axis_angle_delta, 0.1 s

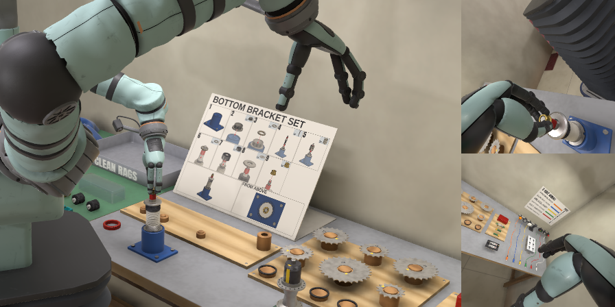R 330 -429 588, 0 0 -100, 100 0 0, 81, tips 13 -10 103, 18 89 104, 3 90 105. L 365 309 164, 1 0 -100, 11 99 0, 7, tips 14 -29 104, 21 -47 105, 5 -49 105. Base. Camera -165 -1240 858, 40 85 -35, 91 -41 5

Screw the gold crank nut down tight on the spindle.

right position: 0.1 0.0 0.0; rotation: 0.79 0.61 0.02 0.1
left position: 0.1 0.0 -0.1; rotation: 0.01 0.01 -1.00 27.0; gripper: 0.0; thumb: 0.0 -1.2 -0.4; index: -0.2 0.7 -0.3; middle: 0.0 0.5 -0.2
base: 0.0 0.0 0.0
